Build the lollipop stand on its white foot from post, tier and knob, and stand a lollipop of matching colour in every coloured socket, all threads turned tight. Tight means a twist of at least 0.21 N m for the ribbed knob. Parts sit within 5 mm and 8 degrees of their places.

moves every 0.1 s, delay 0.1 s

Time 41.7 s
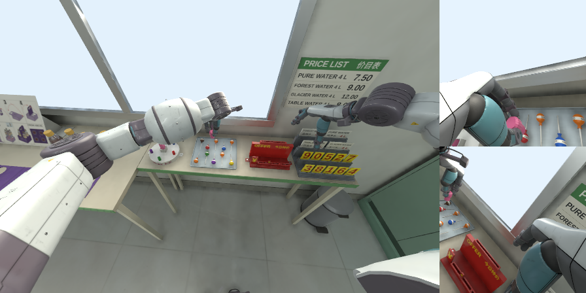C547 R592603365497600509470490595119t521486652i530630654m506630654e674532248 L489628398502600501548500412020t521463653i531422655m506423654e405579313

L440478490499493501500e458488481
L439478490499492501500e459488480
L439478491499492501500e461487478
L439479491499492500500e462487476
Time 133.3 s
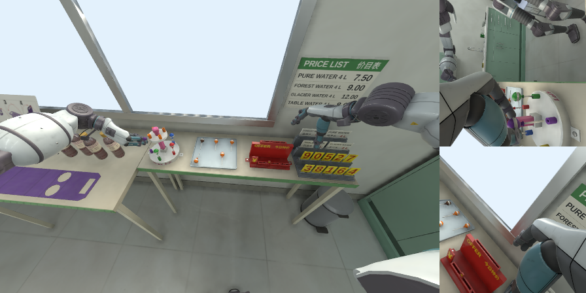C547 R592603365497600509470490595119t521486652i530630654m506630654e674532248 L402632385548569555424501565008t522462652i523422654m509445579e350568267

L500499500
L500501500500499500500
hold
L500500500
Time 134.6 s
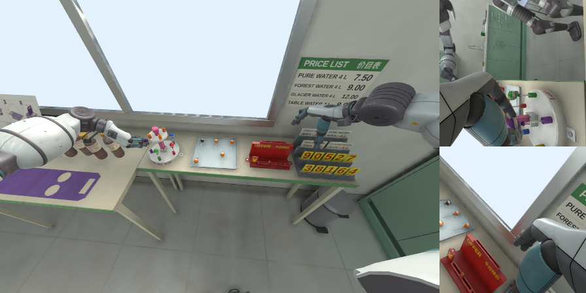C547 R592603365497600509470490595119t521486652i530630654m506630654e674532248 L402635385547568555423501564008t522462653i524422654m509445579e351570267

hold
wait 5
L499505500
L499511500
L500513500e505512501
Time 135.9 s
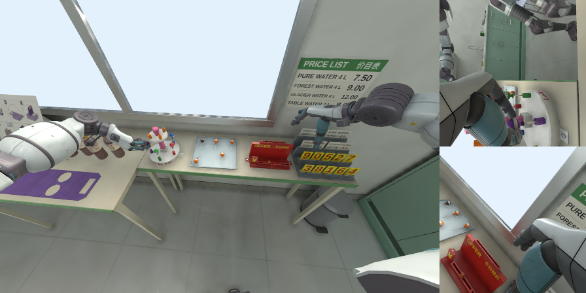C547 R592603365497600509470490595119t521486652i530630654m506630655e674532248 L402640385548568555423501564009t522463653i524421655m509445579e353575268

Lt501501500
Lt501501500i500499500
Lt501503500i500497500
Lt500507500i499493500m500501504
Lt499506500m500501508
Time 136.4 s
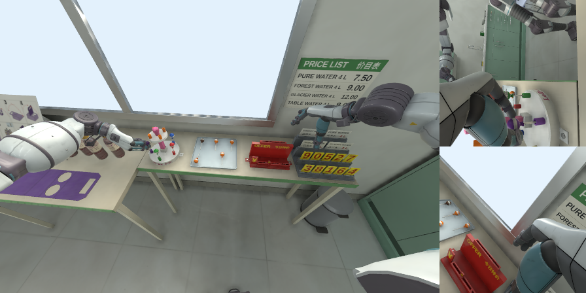C547 R592603365497600509470490595119t521486652i530630654m506630654e674532248 L402640385547568555423501564012t523465653i524419654m509445579e353575268

L500500500m500502509
L499499500m500500508
L496495496i499500500m500499506
L493489491m500500503
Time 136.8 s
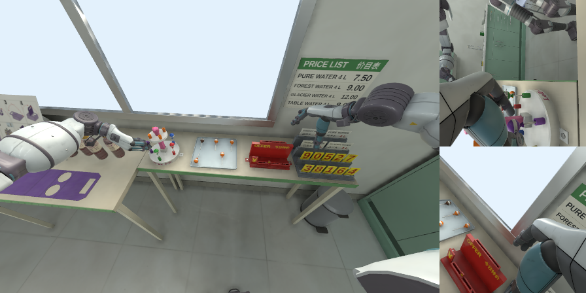C547 R592603365497600509470490595119t521486652i530630654m506630655e674532248 L402640385547568556423501564020t522471653i523413654m509447589e353575268

L491482487499500500500m500500502
L494477485499500501500
L503471484499498502500
L516467485498497503500e485480482
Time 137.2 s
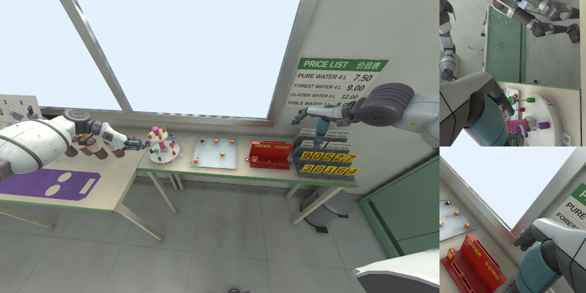C547 R592603365497600509470490595119t521486652i530630654m506630654e674532248 L399633381547569555423501564021t522471653i522413654m509446592e349571262

L531462487497496505500e488477488
L543460489496496505500e493479495
L549465493496497504500e499484505
L550476498495498503500e505490516
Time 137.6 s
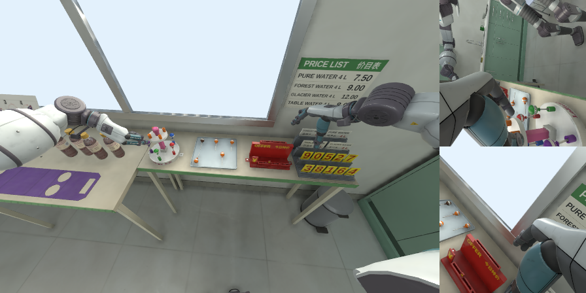C547 R592603365497600509470490595119t521486652i530630654m506630654e674532248 L410618375539574555419498559021t522471653i522413654m509446592e344563257

L550489507494498503500e512497527
L549499514493498502500e518501535
L550511521492498502500e525505543
L552519527491498502500e532507548
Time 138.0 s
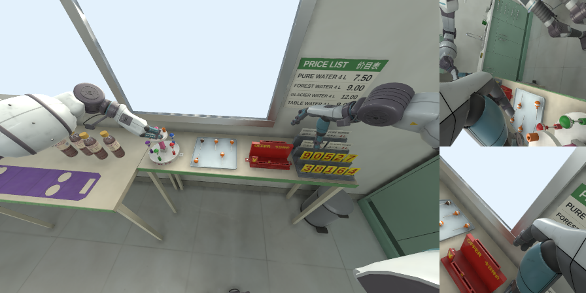C547 R592603365497600509470490595119t521486652i530630654m506630654e674532248 L430612377533580550417499556021t522471653i522413654m509446592e348560266

L553524531492497503500e538509550
L553527531492496504500e541509549
L553530530492496505500e545509547
L554531529493496505500e549508546
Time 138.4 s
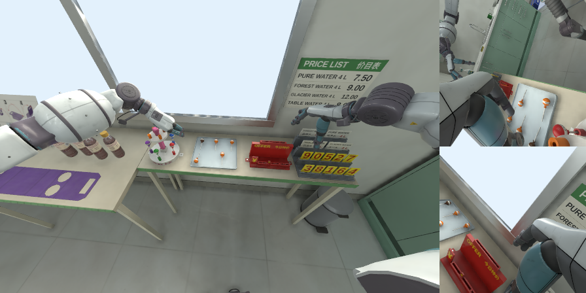C547 R592603365497600509470491595119t521486652i530630654m506630654e674532248 L451622388528587540415503553021t522471653i522413654m509446592e363563287

L554528530494496505500e552506544
L554529529493496505500e556507542
L553529528493496506500e560508539
L551525527494496505500e562507534
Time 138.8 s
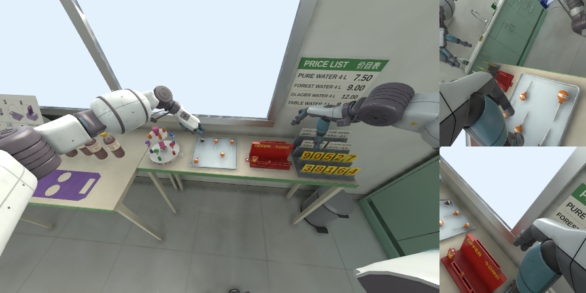C547 R592603365497600509470491595119t521486652i530630654m506630654e674532248 L473634400520593531412503548021t522471653i522413654m509446592e385566306

L543522522495497504500e556506526
L533518517496498503500e547505519
L521514512498498503500
L513509508499499502500
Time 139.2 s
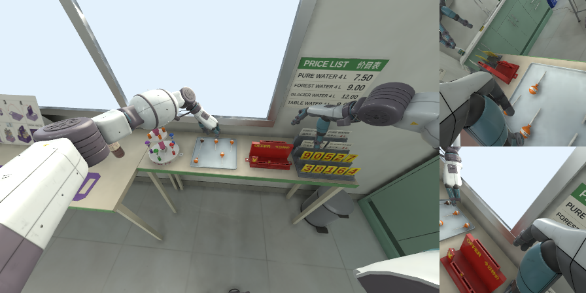C547 R592603365497600509470491595119t521486652i530630654m506630654e674532248 L491644409513596523411502545021t522471653i522413654m509446592e408569318

L506504504500499501500
L502502501
hold
hold
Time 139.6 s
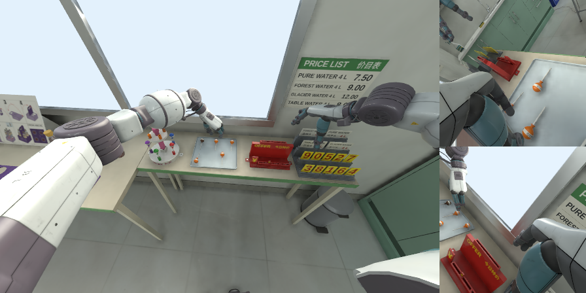C547 R592603365497600509470490595119t521486652i530630654m506630654e674532248 L495646411511597522410500543021t522471653i522413654m509446592e414570320

L500511502
L501523504
L502530505500499500500
L502527505
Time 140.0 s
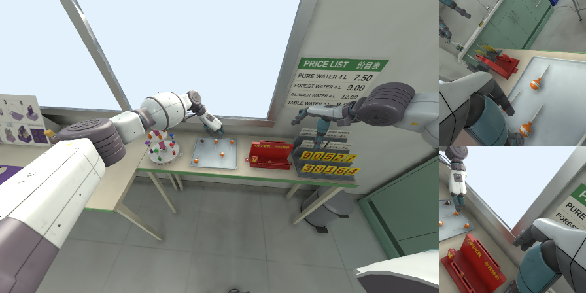C547 R592603365497600509470490595119t521486652i530630654m506630654e674532248 L495651412511597522410501543021t522471653i522413654m509446592e417573320

L501521504t500501500i500499500e513508500
L502515502t500497500i500503500m500500499e510505501
L501508501t499500500i500500501m500500501e505502500
L500505499t500501500
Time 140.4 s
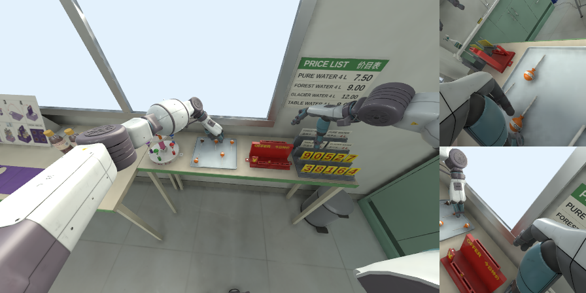C547 R592603365497600509470490595119t521486652i530630654m506630654e674532248 L496660414511597523410501543020t522471653i522413654m509446592e423577320

Lt500496499i501504499m500499500
Lt500492499i501508498m500501496
Lt500489499i501511498m500501496
Lt501491499m500500496
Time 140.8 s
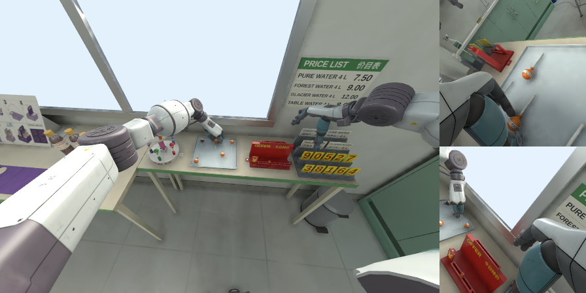C547 R592603365497600509470490595119t521486652i530630654m506630655e674532248 L496661414511597523410500543014t522466652i523417654m509446591e423577320

Lt501492499i501507499m500500496
Lt501492498i501508498m500500496
Lt501491498i502509498m500500496
Lm500500496
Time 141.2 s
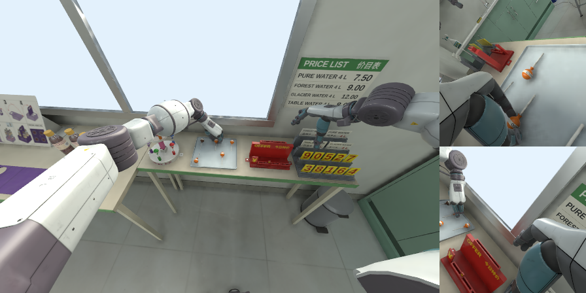C547 R592603365497600509470490595119t521486652i530630654m506630654e674532248 L496661414511597523410500543009t522463652i523421654m509446586e423577320

Lm500500496
Lt501491498i501510498m500500497
L500499500m500499497
L500492500
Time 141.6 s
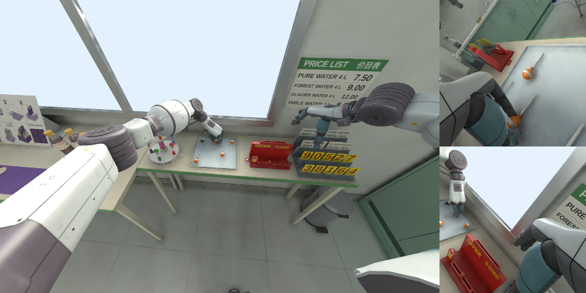C547 R592603365497600509470490595119t521486652i530630654m506630655e674532248 L496661414511597523410500543009t522463652i524421654m509446581e423577320

L499485500
L496478499503499501500t501490498m500499499
L491476497505497502500
L483474494510494504500e450477490
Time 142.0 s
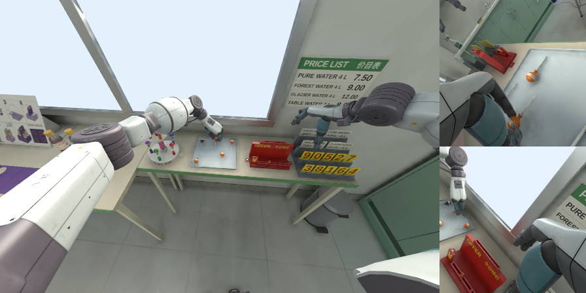C547 R592603365497600509470490595119t521486652i530630654m506630654e674532248 L495655414510596524409499542009t521463653i524421655m509445579e419575320

L475473490515491506500e439469484
L468471486519488508500
L465467484522487509500
L466469483521487509500
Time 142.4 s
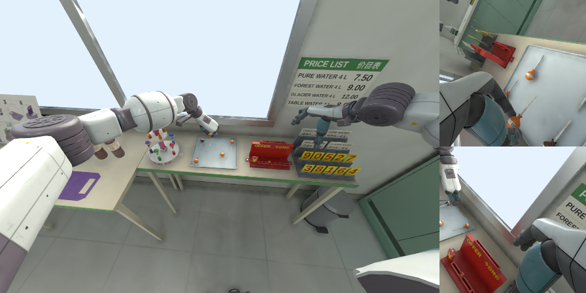C547 R592603365497600509470490595119t521486652i530630654m506630654e674532248 L485644411497590543406483529009t521463653i524421655m509445578e396563313

L471472485519488507500
L473474488518489507500
L473476490517490507500
L471475490518489508500
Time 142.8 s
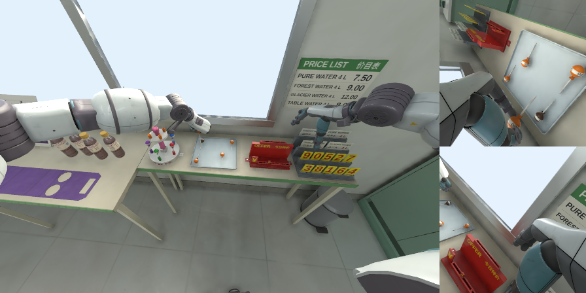C547 R592603365497600509470490595119t521486652i530630654m506630654e674532248 L471632406478573565406467505009t521463653i524421655m509445578e378548305

L468473489520487509500
L464470487523485510500
L460466487526484511500
L456465488528483512500e483518479
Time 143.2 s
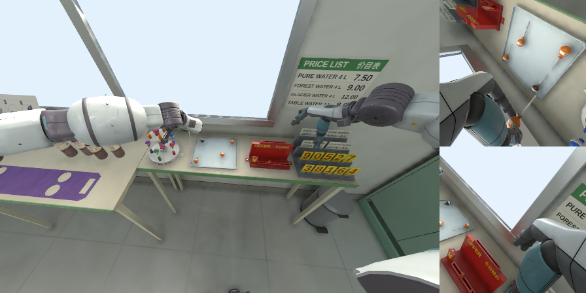C547 R592603365497600509470490595119t521486652i530630654m506630654e674532248 L458620401458549576412459478009t521463653i524421655m509445578e367550295

L455468489528482513500e488517484
L458477491526484513500e493518488
L464486493522486511500e496518492
L472494496517489509500e499515495
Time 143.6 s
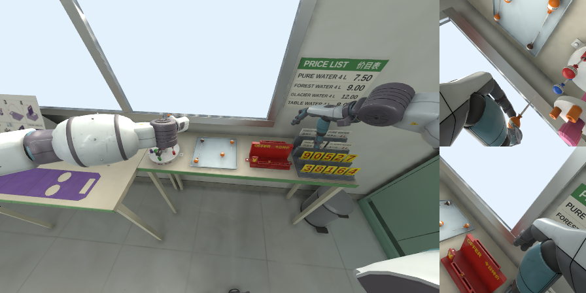C547 R592603365497600509470490595119t521486652i530630654m506630655e674532248 L439605396435512575427460444009t521463653i524421655m509445578e361557287

L480499498511492507500
L488500500506496504500
L496502500503498502500
L499501500501499501500
